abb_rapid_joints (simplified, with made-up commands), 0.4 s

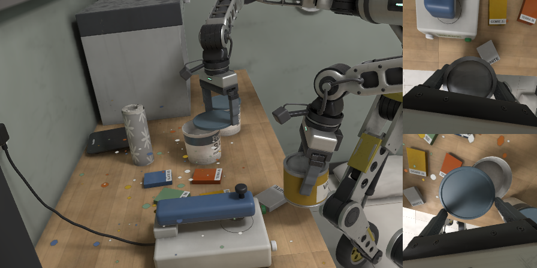R joints 106 50 -119 94 -80 73 -141, 475 -277 145, 0 1 -100, 0 -100 -1, 109. L joints 91 24 -105 92 82 -62 32, 493 37 109, 20 -17 -97, -64 -77 0, 90. Torso joints 316. Camera 989 501 562, -44 -77 -45, -83 54 -11
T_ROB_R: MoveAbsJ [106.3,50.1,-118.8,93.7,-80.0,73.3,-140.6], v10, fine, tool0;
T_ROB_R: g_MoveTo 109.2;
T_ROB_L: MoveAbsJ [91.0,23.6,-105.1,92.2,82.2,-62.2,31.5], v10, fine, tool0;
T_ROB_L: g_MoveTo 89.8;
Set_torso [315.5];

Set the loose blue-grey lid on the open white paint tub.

T_ROB_R: MoveAbsJ [104.5,54.0,-118.6,87.6,-80.4,73.7,-150.0], v150, fine, tool0;
T_ROB_R: g_MoveTo 105.4;
T_ROB_L: MoveAbsJ [91.2,23.7,-105.1,92.4,82.2,-62.3,31.6], v10, fine, tool0;
T_ROB_L: g_MoveTo 79.8;
